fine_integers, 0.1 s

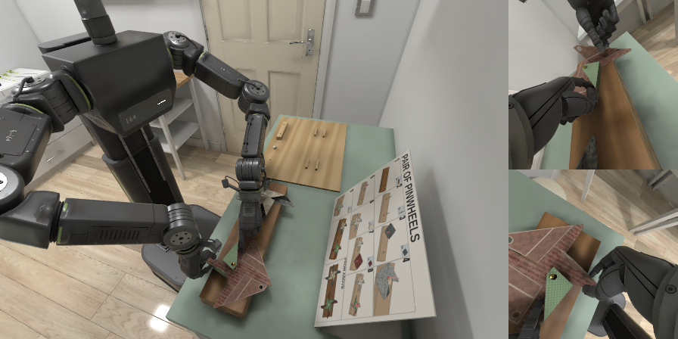R 488 -206 833, 4 60 -80, -5 -80 -60, 8, tips 13 25 104, 13 54 105, 5 37 63, -8 34 55, -18 33 50. L 517 -73 810, 2 -4 -100, -48 87 -4, 0, tips 28 -65 80, 25 -93 101, 5 -34 54, -8 -32 49, -18 -31 46. Base. Camera 782 -376 1438, -43 60 -67, 84 54 -6
48753,-20562,83347,-24942,817,-271,827,1253,2458,10442,1256,5427,10539,534,3664,6274,-790,3395,5504,-1786,3273,4965,51677,-7336,80983,-7802,30277,-637,0,2765,-6543,7961,2452,-9347,10113,461,-3372,5383,-820,-3169,4946,-1836,-3140,4561,0,0,0

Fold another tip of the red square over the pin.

48069,-23783,83598,-25183,829,-251,730,1240,2472,10440,1253,5234,10491,526,3589,6218,-792,3398,5488,-1775,3273,4961,51629,-7295,80739,-7806,30289,-447,0,2820,-6610,7936,2423,-9022,10210,464,-3374,5374,-810,-3122,4976,-1781,-3107,4563,0,25,1
